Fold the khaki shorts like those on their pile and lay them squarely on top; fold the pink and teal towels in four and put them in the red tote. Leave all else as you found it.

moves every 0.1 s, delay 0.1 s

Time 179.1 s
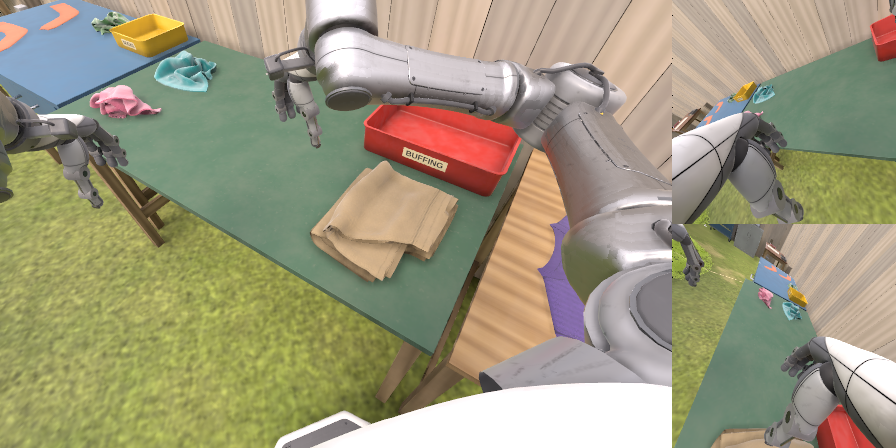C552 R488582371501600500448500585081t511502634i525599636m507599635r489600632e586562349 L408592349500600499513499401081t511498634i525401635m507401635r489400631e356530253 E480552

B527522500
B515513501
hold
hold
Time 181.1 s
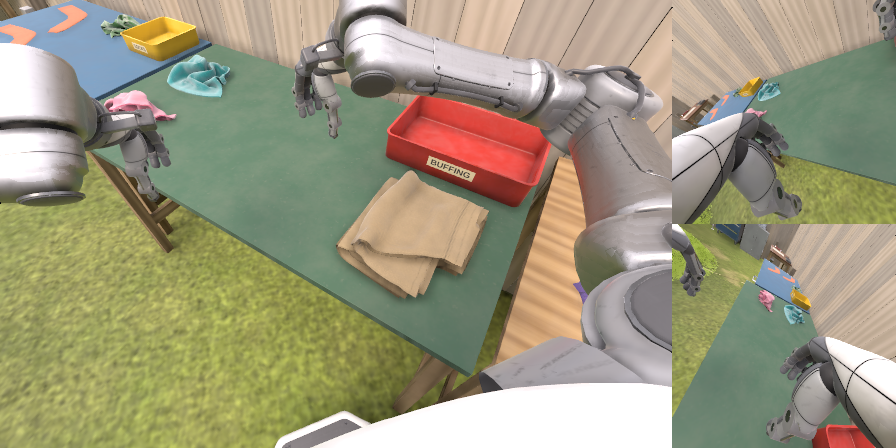C552 R498583379500600498443501582065t512510634i525592636m507591635r489592632e597561345 L433592352502600500526499403065t512490634i525409635m507408635r489408631e367532277 E480552

R522507513499496500500t500500499i500500499r500499500 L550505505499492499500t500501500
R521508513499497500500t500498500i500499500 L547505504499493499500e537505540
R521509512499497500500i500498500 L546505504500492499500e538505537
R521510512499496500500 L544507504500492499500e537506533
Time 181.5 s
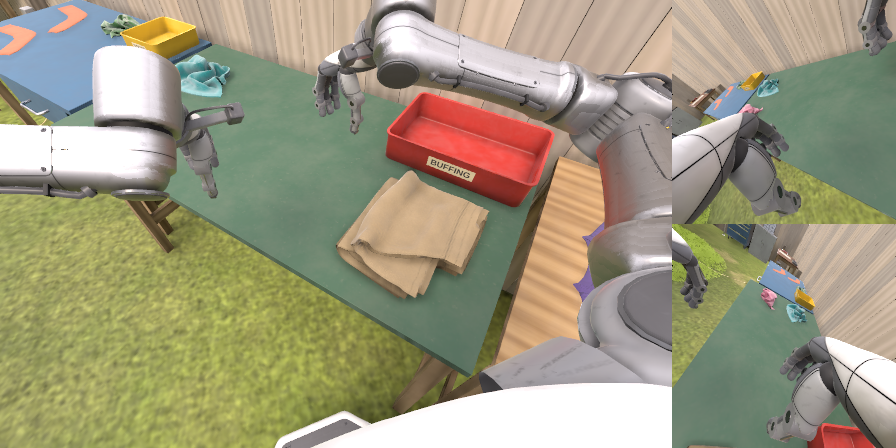C552 R507587385500600497439503579064t512511634i525591635m507591635r489591632e605561340 L454594354503600499537498407062t512488634i525410635m507410635r489408631e382535294 E480552

R520511511499496500500 L542508504500492499500e538507530
R520512510499497500500 L541509503500492499500e538509527
R519513508499497500500 L539510502500492498500e539510524
R519514508499496500500 L537510502500493498500
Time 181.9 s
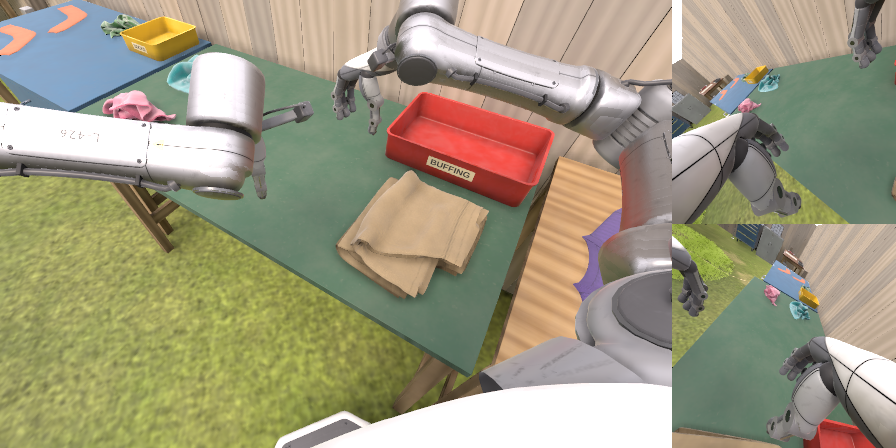C552 R516592390500600495434504575064t512511634i525590636m507591635r489591632e611562336 L472598356505600499548497412062t512488634i525410635m507409635r489408631e399538306 E480552

R518515508499496500500 L535510502501493499500
R517515508500496500500 L534511502501492499500
R517516506500497500500 L533512501500492499500
R517517505499497500500 L532513501500492499500
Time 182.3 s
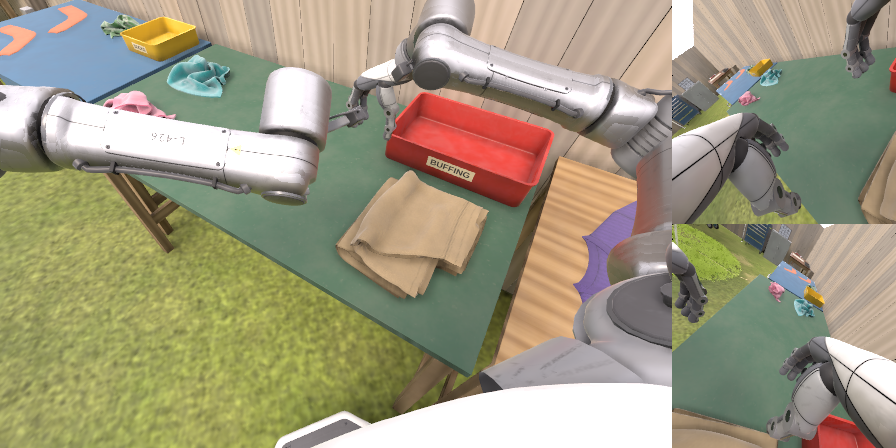C552 R525600394501600493430505571064t512511634i525590636m507591635r489591632e616563332 L489604357507600500559496419062t512488634i525410635m507409635r489408631e414543313 E480552

R517518505499496500500 L530514500500492498500e534511510
R517518505499496500500 L528514500500492498500e533501509
R516519503499496500500 L526514500500493499500e533495507
R515519503499497500500 L525515499500493499500e533502506
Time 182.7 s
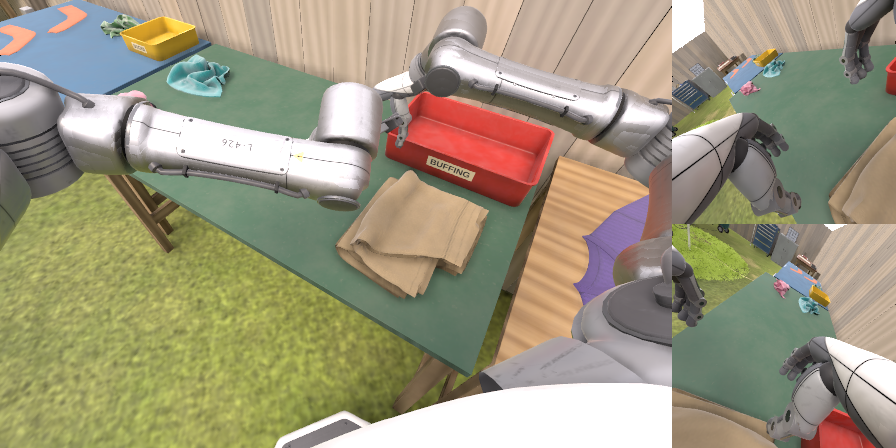C552 R531607396501600492426506567064t512511634i525590636m507591635r489591632e619565328 L500610358508600500567494426062t512488634i525410635m507409635r489408631e429544316 E480552

R515520502499497500500 L524516498500492499500e530512503
R515520502499496500500 L522516499501492498500e527514502
R514521501499496500500 L521517499501492498500
R514522501499497500500 L519518498500492499500
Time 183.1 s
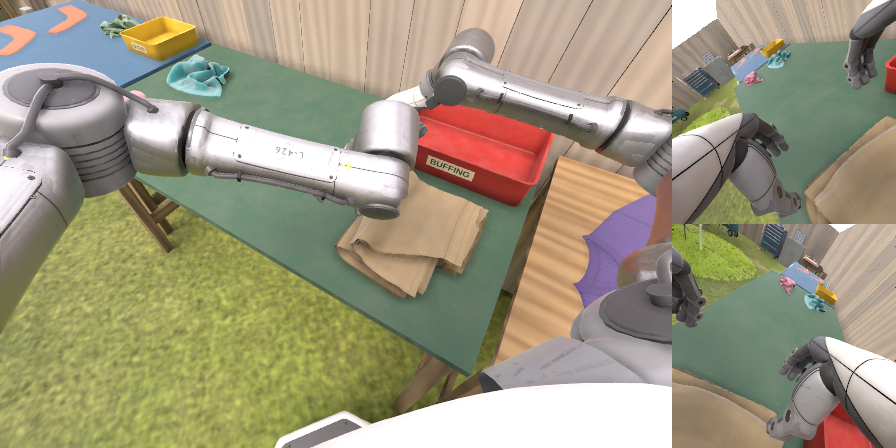C552 R537616397501599490423507563064t512511634i525590636m507591635r489591632e621567326 L510617358510599501575493434062t512488634i525410635m507409635r489408631e441549317 E480552

R514524499499496499500 L518521497499493498500
R515527498499495498500 L517524497499494498500e525511499
R514532498498495498500 L515531497499495498500e524508498
R512536498498496497500 L512536498499495497500e520515497
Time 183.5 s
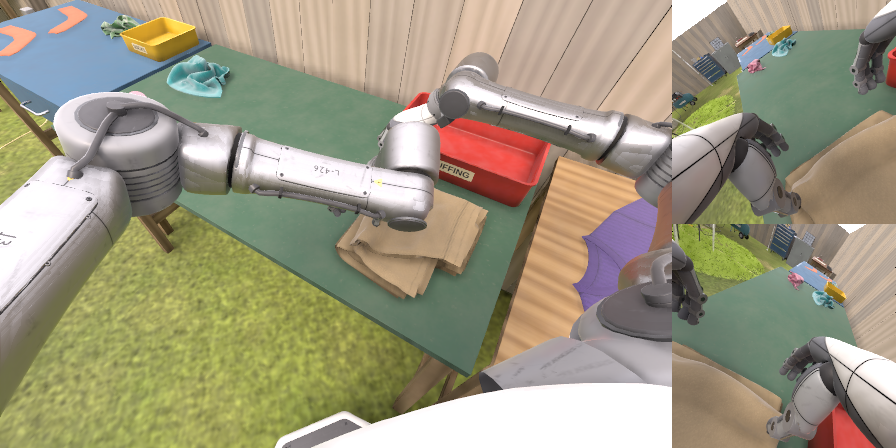C552 R545629397503599487418510557064t512511634i525590636m507591635r489591632e621571324 L518629357512599500581490443062t512488634i525410635m507409635r489408631e451554316 E480552

R507534498499497498500 L507535498
R502530498 L502530498500498499500e507526495
R500522498 L499522498e502523495
R500514498 L499515498e504514497
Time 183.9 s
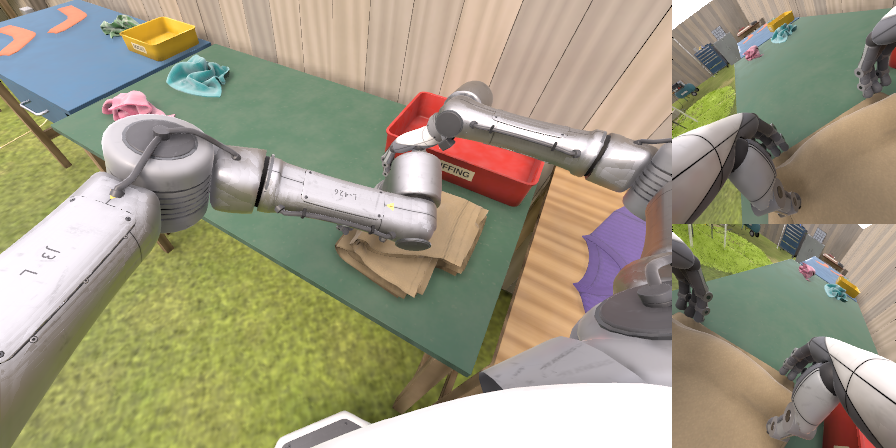C552 R547642397505599486417512554064t512511634i525590636m507591635r489591632e620577323 L520641357514599500583488446062t512488634i525410635m507409635r489408631e454563315 E480552

R499507498 L499507499e502507498
R500503498500500499500 Le501503499
hold
Rt500501500m500501501 Lt500501500
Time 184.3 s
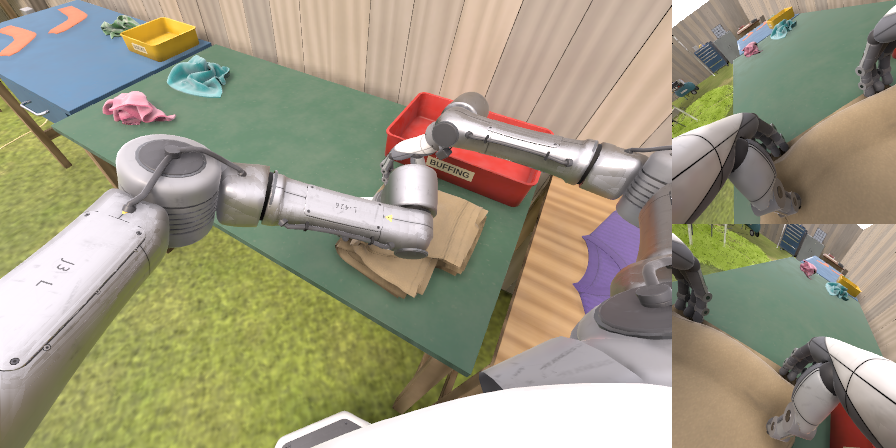C551 R547644398506599487417512554063t512511634i525590636m507590635r489591632e619577324 L520644357514599500583488446062t512488634i525410635m507409635r489408631e454565315 E480552

hold
R500501498
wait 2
Rm500502502
hold
L499500499
L498500499
hold
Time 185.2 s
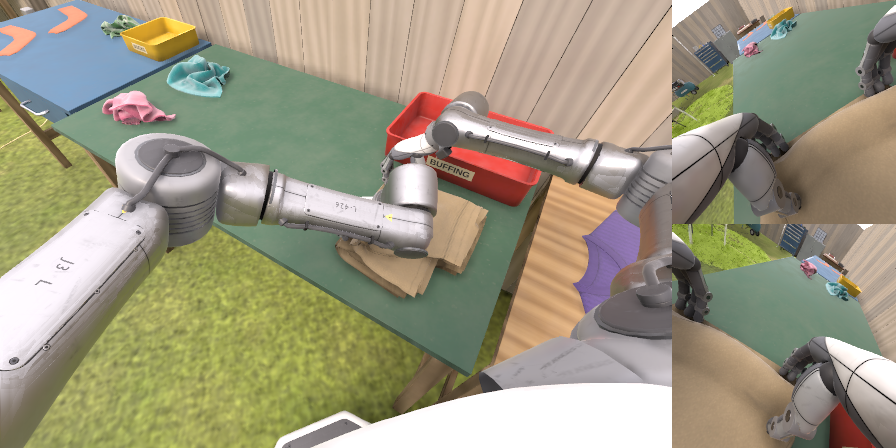C551 R547644398506599487417512554063t512511634i525590636m507590636r489591632e619577324 L520644357514599500583488446063t512489634i525410635m507409635r489408631e454565315 E480552

Rm499503501
hold
Rt500502500i500499500m500499501r500498500 Lt500498500i500502500m500502500r500502500
R500501498t501505500i500496500m500495500r500495500 L500499498500500499500t501495500i500505500m500505500r500505500
R500500498 Li500505500
R500500497t501505500i500495500m500494500r500495500 L500499498500500499500t501495500i500505500m500505500r500505500
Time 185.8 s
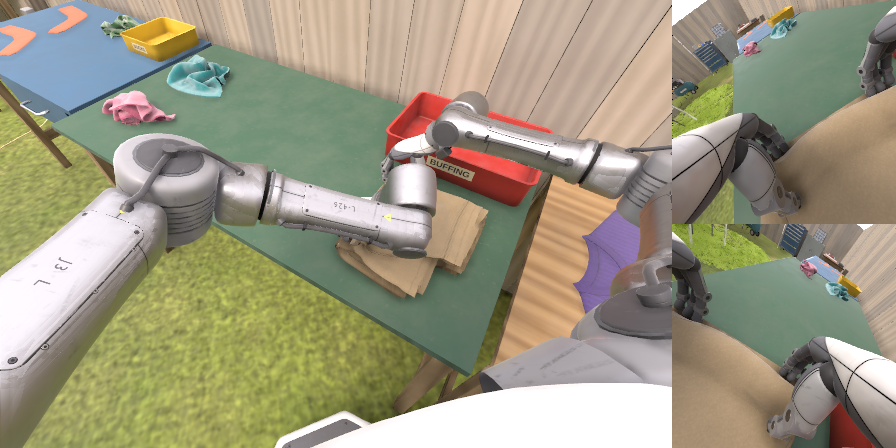C552 R547644397506599487417512554057t513514634i525587636m506587635r489587632e620577324 L520644357515599500583487446057t512487634i525414635m506413635r489412631e454565315 E480552

R501500497499500499500t501504500i500495500m500495500r500495500 L501499498499500499500t501495500i500505500m500505500r500505500
R502500497498500499500t501504500i500495500m500495500r500495500 Li500505500m500505500r500505500
R501500497498500498500t501504500i500495500m500495500r500494500 L501500497500500499500t501496500i500505500m500505500r500505500
R501500497t501504500i500494500m500495500r500494500 L501500497500500498500t501496500i500505500m500505500r500505500
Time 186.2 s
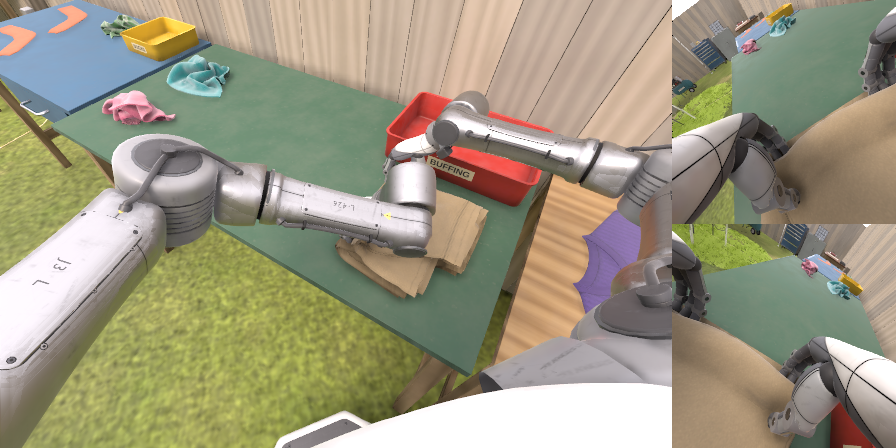C552 R547644397507599485417514554046t513518634i525581636m506580635r489580632e619577324 L521644356517599499583485446047t513483634i525420635m507419635r489419631e453565315 E480552

R501500497t501504500i500494500m500495500r500494500 L501500498499500498500t501496500i500505500m500505500r500505500
R501499497499500499500t501505500i500494500m500495500r500494500 L502500498499500498500t501496500i500505500m500505500r500505500
R501499497499500498500t501505500i500494500m500495500r500494500 L503500497499500498500t501495500i500505500m500504500r500504500
R501499498499500498500t501505500i500494500m500495500r500494500 L502500497499501498500i500506500m500504500r500505500
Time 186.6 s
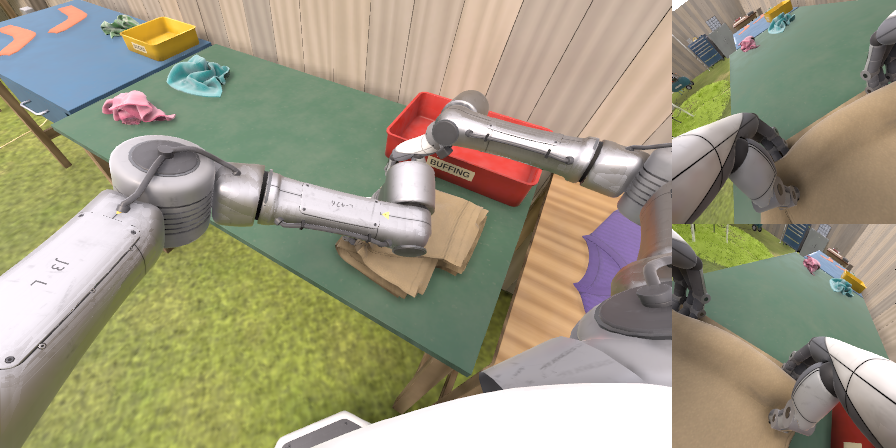C552 R548644396509598484417516554035t514522634i525574636m506574635r489572632e619577324 L522644356519598497583483446037t514478634i525425636m506425635r489425631e453565315 E480552

R501499498499500498500t501505500i500494500m500496500r500494500 L501500497499501498500t501496501i500506500m500504501r500504500
R501499497499500498500t501505500i500494500m500495500r500494500 L501500498499500498500t501496500i500506499m500504500r500504500
R501499497499500498500t501506500i500493499m500495500r500494499 L502500498498500497500t501495500i500506500m500504501r500504500
R502499498498500498500t501506500i500492499m500495500r500494499 L502500497498500497500t501493500i500506500m500505500r500504500
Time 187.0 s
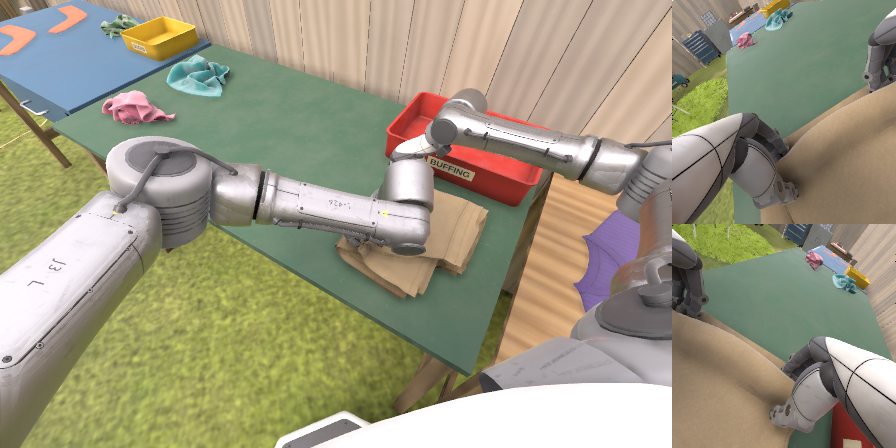C552 R549644395512598483418519553027t514526634i525569636m506569635r489566632e619576325 L522644356522598495582479446030t514476634i525430635m506429635r489429631e452566315 E480552

R501500498498500498500t501506500i500493499m500495500r500494500 L501500497498500497500i500505500r500504500
R501500498499500497500t501507500i500494500m500495500r500495500 L501500497498500497500t501494500i499507499m500505500r500505500
R501499498499500497500t501507500i500494500m500495500r500495500 L501500498498500496500t501493499i499507499m500505500r500505500
R501499498498500496500t501508500i500494500m500494500r500494499 L501500498498500496500t501492500i500507500m500505500r500505500
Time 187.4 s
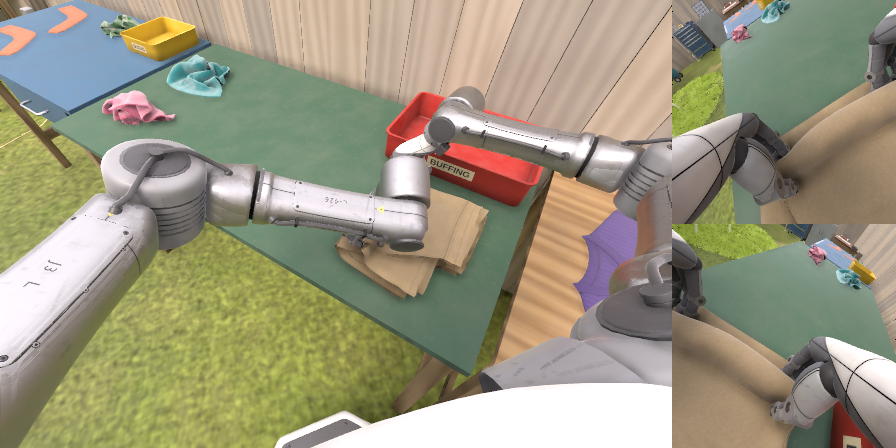C552 R550644395516597480419524553017t515530635i526563636m506564636r489560632e618575326 L523644355527596492580473447019t515471635i525436636m507435636r489436631e450567315 E480552

R501500498497500496500t501503499i499492499m500494499r500494499 L501500498498500496500i500506500m500505500r500505500
R501500498497500495500i499491499m500494499r500494499 L501501498497500495500t500498499i500508499m500506499r500505500
R501500498497500495500i499491498m500493499r500494500 L501501498496500494500i499506499m500507499r500505500
R501500498496500494500i499497498r500495500 L501501498495500493500i499503499m500507499r500506500
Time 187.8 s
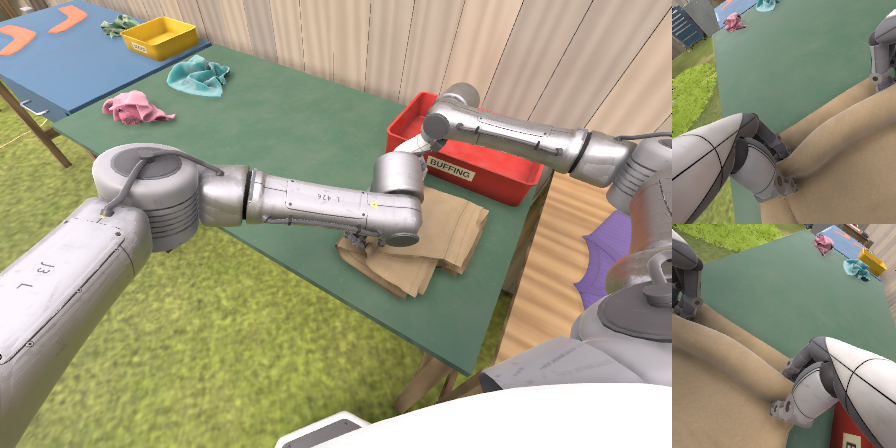C552 R550644395522595476420531552014t515528635i526558637m507559636r489555632e616575328 L524644355533594488579466448016t515472635i526440636m507439636r489440632e447568314 E480552

R501500498495500492500m500494499 L500501498495500492500m500506499r500506500
R500500499494500490500m500494499r500497499 L500500498495500491500m500507499r500506499
R499500499494500490500t502516496i498490497m500496498 L501500498495500492500m500507499r500505499
R500499499496500493500t503528491i497483494m499494496 L500500498497500495500t501494499i500503499m500502499
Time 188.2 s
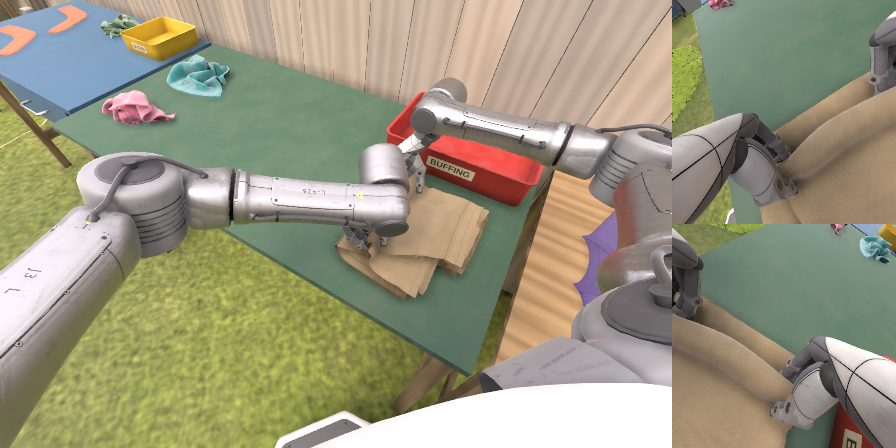C552 R551644394534588467426547548010t515530634i525557635m507555636r489553632e610575333 L525644354544588481574453452015t515474635i525440636m507444637r489446632e442571314 E480552

Rt504537486i496479491m499491494 Lt502482496i499509497m499505497
Rt504535486 Lt503470491i497516494m499508495
Rt504535487 L501499498t504463486i496519491m499511494
Rt504534487i497481492r500493497 Lt504465487
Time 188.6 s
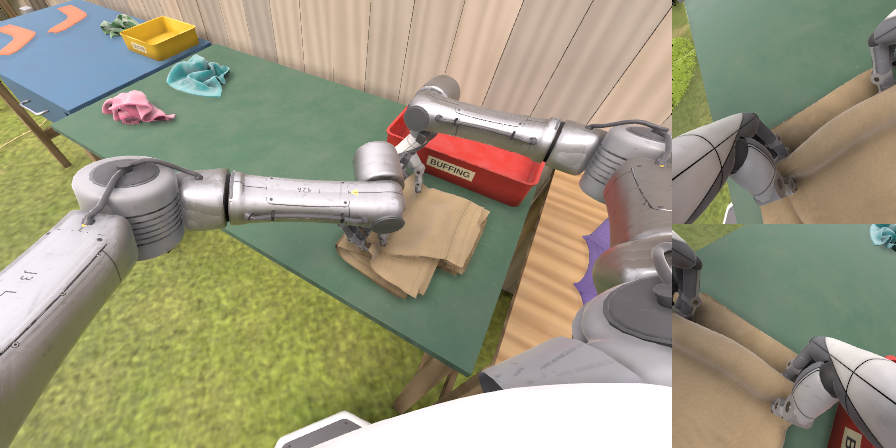C552 R551644394535587467426548548006t516533634i523555635m507556635r489554632e609574334 L525644354545587481573452452009t515469634i525443635m507444636r489446632e441571314 E480552

Rt504535487i497480492m498489495 Lt504466487i496518492r500503499
Rt504535486i497479491 Lt504466487m498512494r500506497
Rt504536485i496479490m499488494 Lt504465486i494518492r500507497
Rt505537485i496479490m500488494 Lt504464486i491515493m498513494
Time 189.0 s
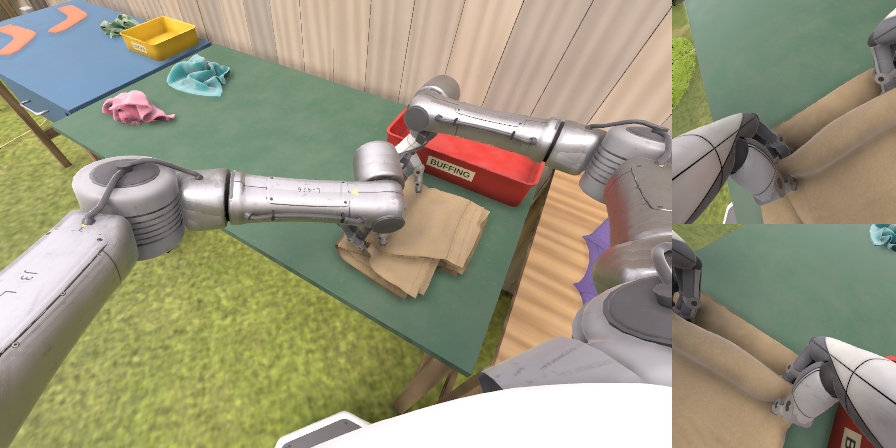C552 R551644394535587467426548548006t515532635i525554636m508555636r488552632e609574334 L525644354545587481573452452008t515469634i530446635m507444636r488446632e442571314 E480552

Rt505537485 Lt504464486
R500499499500500499500t505538485i495480490m497488494 L500499498499500499500t504463486
R499498499499500498500t505538485 L499498498499500498500t505463486i491516493m498514494
R499497499498500496500t505538485 L499497499498500496500t505463486
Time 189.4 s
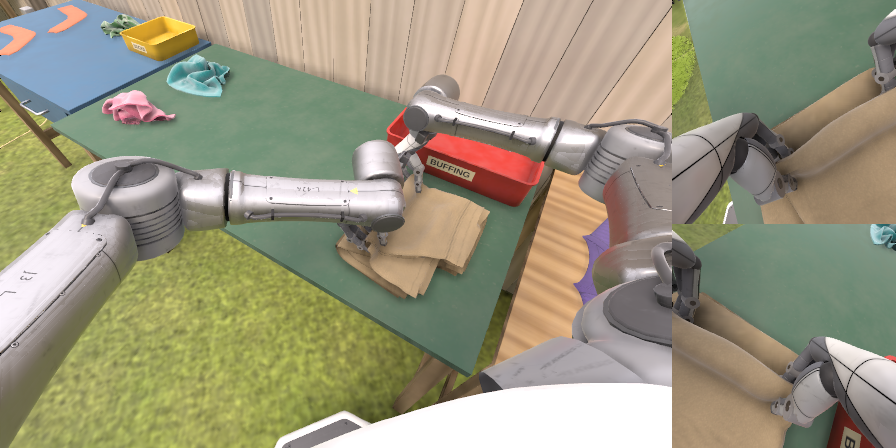C552 R551643394537586466427550547006t515532635i525554636m506555636r488552632e608574334 L525643354546586480572450453008t515469634i527445636m510445637r488446632e441571314 E480552

R499495499497500494500t505538485 L499495499497500495500t505463485i492518492e495499500
R498494500496500493500t505538485m499487494 L498494499496500494500t505462485i494520491
R497492500495500492500t505538485 L497493499495500492500t505462485i495521491m496513493
R497492499495500492500t505538485 L497493499494500491500t505462485
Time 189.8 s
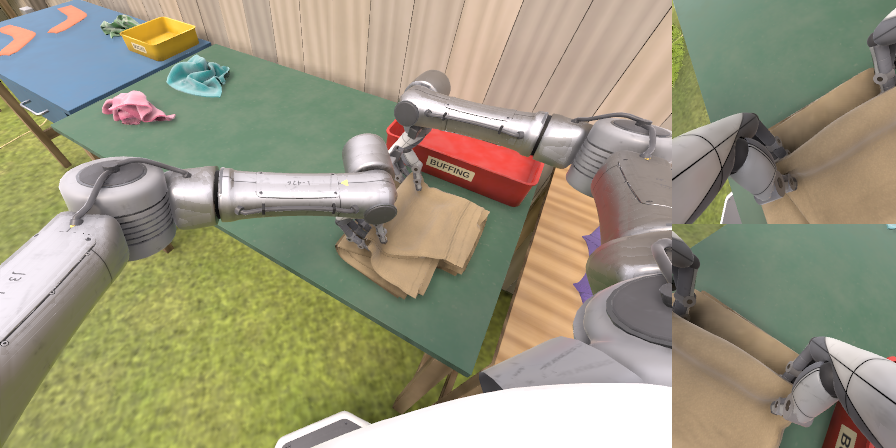C552 R551642394545581461432559544005t515532635i525553635m503553636r488551632e603573338 L525642354553581475568441456008t515469635i525445636m509446637r488447632e437572313 E480552

R497491500495500492500t505538484m503489494 L497492500495500492500t505461485
R498492500495500492500t505538484 L498493500495500492500t505460485
R498493500495500491500t505538485 L498493499495501492500t505460485i495520491
R498492500495500491500t505539485 L498492499495500492500t505460484
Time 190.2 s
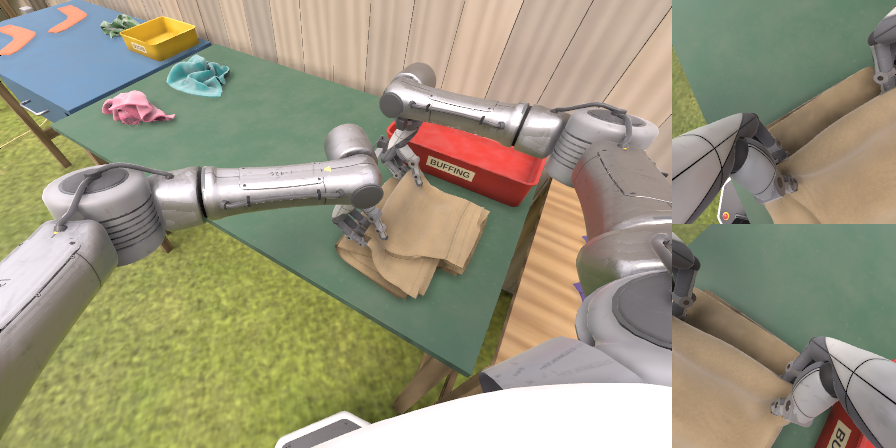C552 R551639394554572455440570540005t515531635i525553635m508553636r488551632e596572342 L524639354562572469560431461008t515470635i525446636m509446636r488447632e432574312 E480552

R498492499495500491500t505539485 L498492499495500491500t505460484
R498493499495500492500t505539485m498488494 L498493499495500492500t505459484
R498494500496500493500t505539484 L498494499495500493500t505459484
R499495500497500495500t505540484 L498495499496500494500t505459484
